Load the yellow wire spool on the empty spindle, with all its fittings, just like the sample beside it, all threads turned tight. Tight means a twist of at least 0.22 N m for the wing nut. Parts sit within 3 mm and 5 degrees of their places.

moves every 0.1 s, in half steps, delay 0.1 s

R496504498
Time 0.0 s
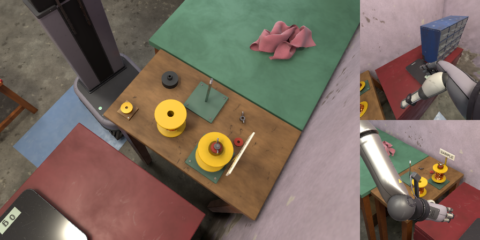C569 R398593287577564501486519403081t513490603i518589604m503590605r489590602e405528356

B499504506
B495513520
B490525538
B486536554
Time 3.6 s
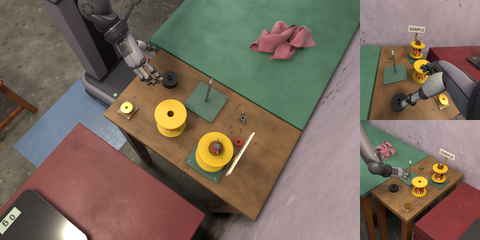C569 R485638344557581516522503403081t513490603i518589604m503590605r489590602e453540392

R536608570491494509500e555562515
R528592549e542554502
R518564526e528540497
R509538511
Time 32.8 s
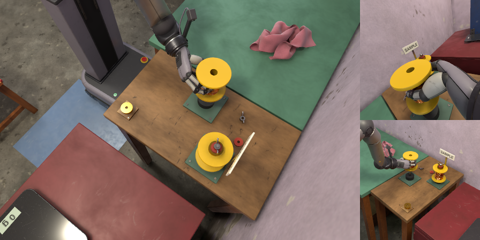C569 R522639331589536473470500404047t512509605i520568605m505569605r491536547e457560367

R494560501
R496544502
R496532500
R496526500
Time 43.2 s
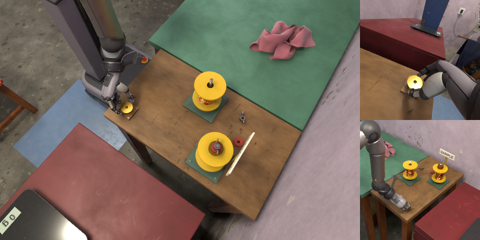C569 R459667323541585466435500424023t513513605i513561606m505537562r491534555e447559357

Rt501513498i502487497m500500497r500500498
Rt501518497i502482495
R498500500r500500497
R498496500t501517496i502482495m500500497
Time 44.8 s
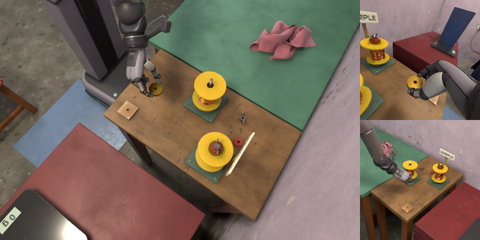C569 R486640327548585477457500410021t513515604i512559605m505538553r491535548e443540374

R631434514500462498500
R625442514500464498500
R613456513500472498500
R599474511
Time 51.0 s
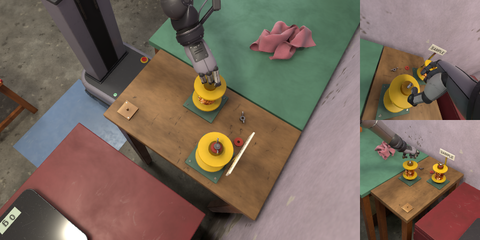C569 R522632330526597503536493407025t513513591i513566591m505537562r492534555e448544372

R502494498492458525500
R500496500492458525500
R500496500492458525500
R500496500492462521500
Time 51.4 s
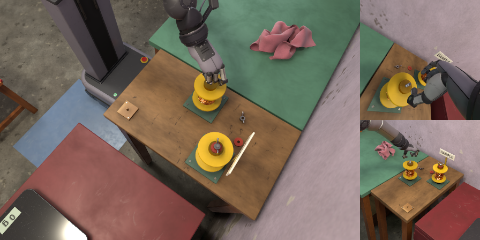C569 R522631330512599503556496417027t513512591i513567591m505537562r492534555e443546364

R500496498494470518500
R500498498497480510500
hold
R498500500
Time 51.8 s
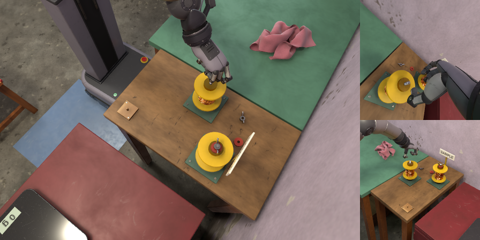C569 R522630330501600500570500428027t513512591i513567591m505537562r492534555e440549359

hold
hold
hold
hold
R496500498 B500499502
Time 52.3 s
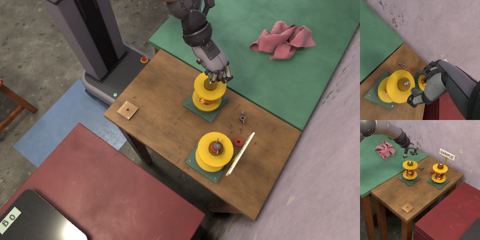C569 R522630331500600500571500430027t513512591i513567591m505537562r492534555e440549359

R494500497500502500500 B500497504
R490500495 B501496506
R486502495500504500500 B501495508
R484502495500504500500 B501493510
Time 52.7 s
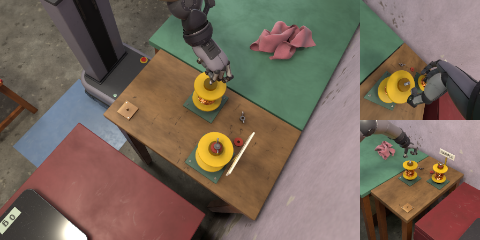C569 R523630331500600500572500430027t513512591i513567591m505537562r492534555e440549358

R484502495500506500500 B501492512
R479500492500508500500 B501491513
R477502490500508500500 B501490515
R477502492500510500500 B501489517
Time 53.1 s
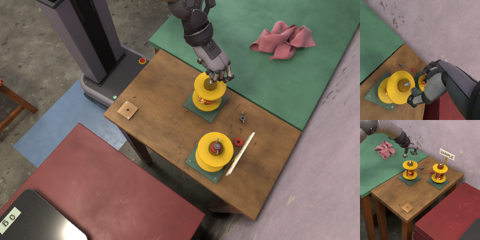C569 R523630331500600500572500430027t513512591i513567591m505537562r492534555e441548357

R475500492500510500500 B501488518
R473502491500510500500 B501487519
R469502489500510500500e502478526 B502486521
R467500489500512500500 B502485522
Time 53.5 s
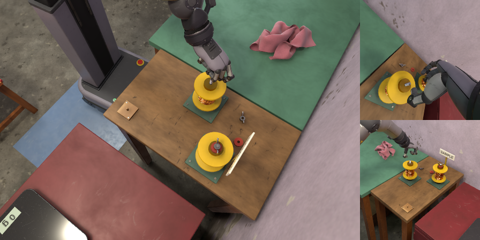C569 R523630331500600500572500431027t513512591i513567591m505537562r492534555e442546355

R467502487500512500500 B502485523
R465500487500514500500 B502484524
R465500489500514500500 B502484525
R465502489500514500500 B502483525
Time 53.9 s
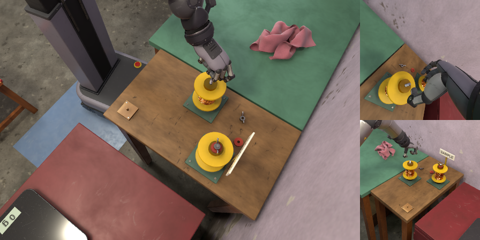C569 R524630331500600500572500431027t513512591i513567591m505537562r492534555e444543353

R463502486500514500500 B502483525
R463502488500512500500 B502483525
R463502486500512500500 B502484525
R463502488500514500500 B502484525
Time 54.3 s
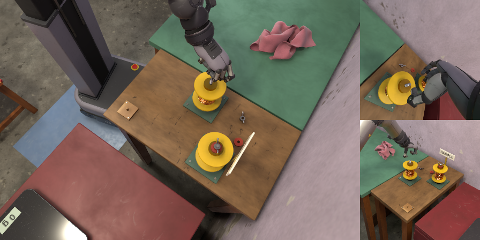C569 R524630331500600500572500431027t513512591i513567591m505537562r492534555e446541351

R463502486500514500500 B502484525
R465500487500514500500 B502484524
R465502487500512502500 B502484523
R467500489500512500500 B502485522
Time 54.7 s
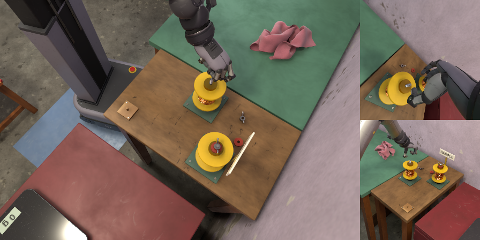C569 R524631331500600500572500431027t513512591i513567591m505537562r492534555e448538349

R465498493500512500500 B501486521
R464496497500512500500 B501487520
R464496497500512500500 B501487519
R468498495500510500500e500494518 B502488518
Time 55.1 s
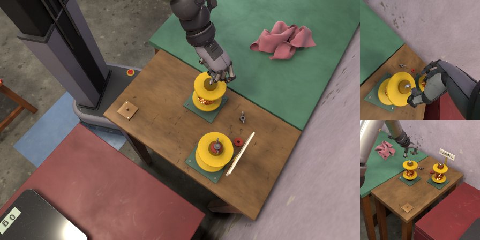C569 R524630331500600500572500431027t513512591i513567591m505537562r492534555e449535348

R473500491500508500500 B502489517
R477502492500508500500 B502490515
R478502494500508500500 B501491513
R478502494 B501493511
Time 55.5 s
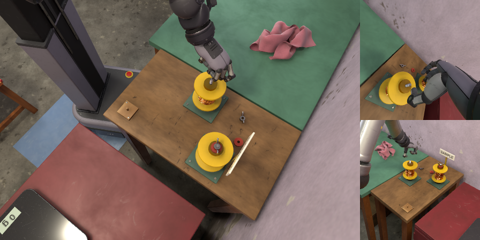C569 R524630332500600500572500431027t513512591i513567591m505537562r492534555e450534348

R482502494500506500500 B501494509
R486502495 B501496507
R488502495 B500497505
R490502495500502500500
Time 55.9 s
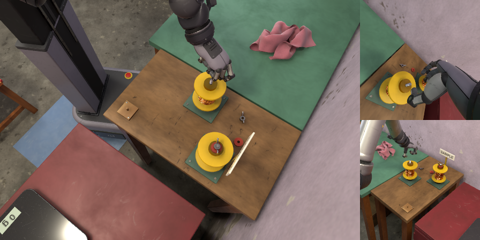C569 R524630332500600500572500430027t513512591i513567591m505537562r492534555e451533347

R492500497
hold
hold
R510506479
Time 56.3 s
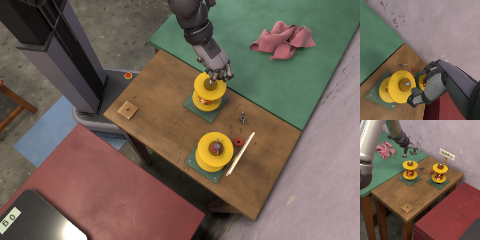C569 R523630332500600500571500430027t513512591i513567591m505537562r492534555e451532347

R524512456
R545526424
R561540403500502500500
R568564392
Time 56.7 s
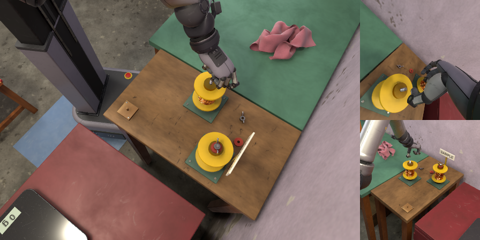C569 R527632325500600500571501430027t513512591i513567591m505537562r492534555e453535343

R566584392
R562604399500502498500
R555616407498502498500
R548624418
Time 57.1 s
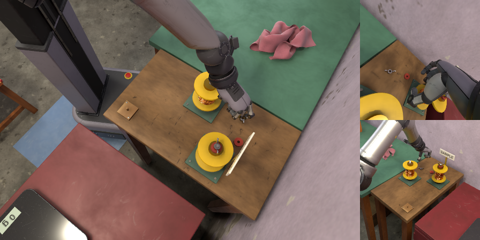C569 R538644310499600501571501429027t513512591i513567591m505537562r492534555e462548333

R541624429498502498500e562636484
R529610450
R515590467
R505558484
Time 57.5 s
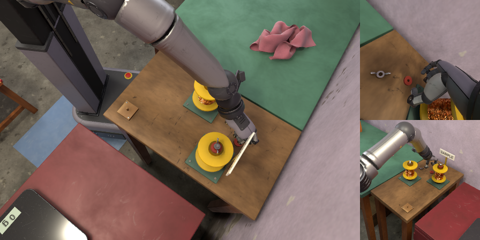C569 R545662299499600500570501429027t513512591i513567591m505537562r492534555e470567329

hold
hold
R496506500
hold
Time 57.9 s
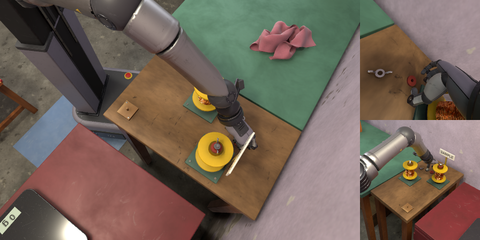C569 R545667298500600500570500428027t513512591i513567591m505537562r492534555e472574329

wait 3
R494500501
hold
hold
R496500502
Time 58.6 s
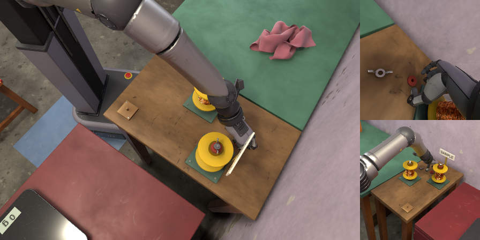C569 R545668298500600500570500429027t513512591i513567591m505537562r492534555e473574329

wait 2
R500516496
R503530492
R505542490
R503544492
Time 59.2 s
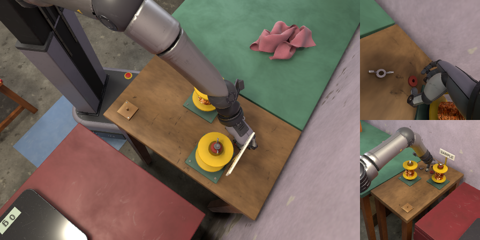C569 R546669298500600500570500429027t513512591i513567591m505537562r492534555e473575329

R500532496
hold
hold
hold
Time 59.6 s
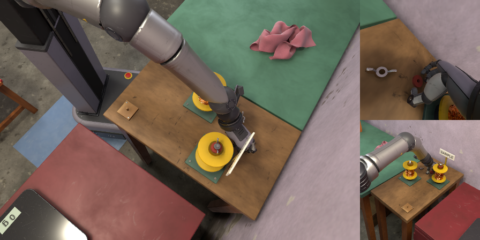C569 R547674297500600500570500428027t513512591i513567591m505537562r492534555e474581329

hold
Rt500505500i500495500
hold
hold
Ri501495500
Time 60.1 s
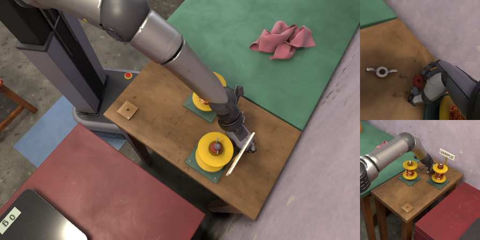C569 R547675297500600500570500429022t513515591i513564591m505537562r492534555e474581329

Ri501495500
Rt500499500
Rt500496500i500495500
Ri500495501
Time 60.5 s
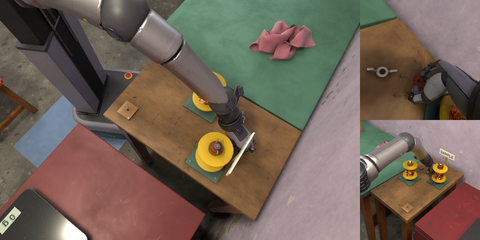C569 R547675297500600500570500429018t513517591i514558591m505537562r492534555e474581329

hold
Ri500495500
Ri501495500
Ri501495500
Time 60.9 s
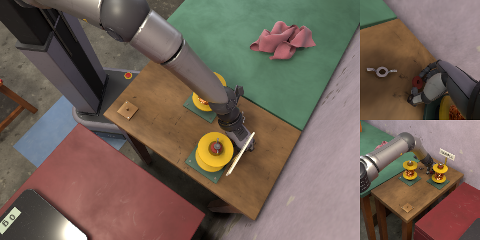C569 R547675297500600500570500429019t513514591i515553592m505537562r492534555e474581329

Ri501495500
Rt500502499i500499499
Rt500505499i500498498m500500498r500500498
Ri500498498m500500497
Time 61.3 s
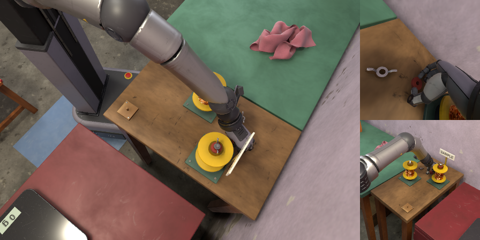C569 R547675297500600500570500429017t513513591i516549592m505537562r492534555e474581329

R496498500t500505499i500496498r500500498
R496494500t500503499i501495498m500500497r500500498
R496490500m500500497r500500498
R494484499r500500498
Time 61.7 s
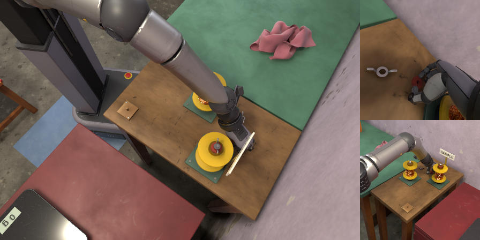C569 R547674297500600500570500429015t514517591i515552592m505537559r492534553e474581329

R494478501
R494472501m500500497r500500498
R494468501
R492464503
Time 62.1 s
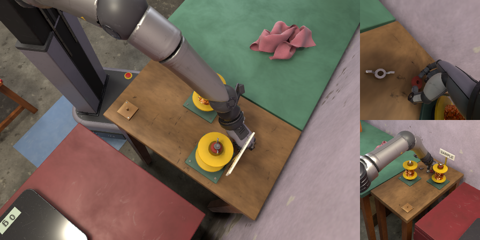C569 R547671297500600500570500429015t514517591i515552592m505537556r492534551e473578328

R487452511500502500500m500501499r500501498
R480436524e492440517
R470414537500504500500e485416527
R461396549500504500500e475398532
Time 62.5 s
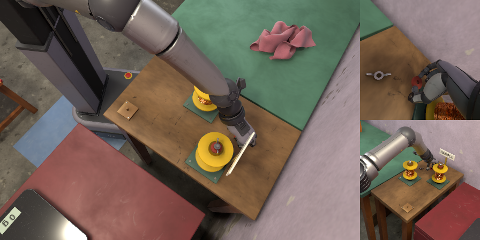C569 R546665298500600500570500428015t514517591i515552592m505538554r492535549e472572328

R452386558500506500500
R448382565500506500500
R441388573500506502500
R434400584500506502500
